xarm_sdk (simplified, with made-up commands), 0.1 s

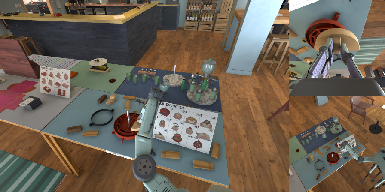R 521 597 228, -10 36 -93, -96 -27 0, 17. Base. Camera 28 131 952, 59 52 -62, 64 -77 -4
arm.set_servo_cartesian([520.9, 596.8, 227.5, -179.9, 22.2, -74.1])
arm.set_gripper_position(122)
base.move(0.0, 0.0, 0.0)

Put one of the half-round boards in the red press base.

arm.set_servo_cartesian([520.7, 596.5, 228.1, -179.9, 22.3, -74.0])
arm.set_gripper_position(2)
base.move(-17.9, 23.0, -1.9)
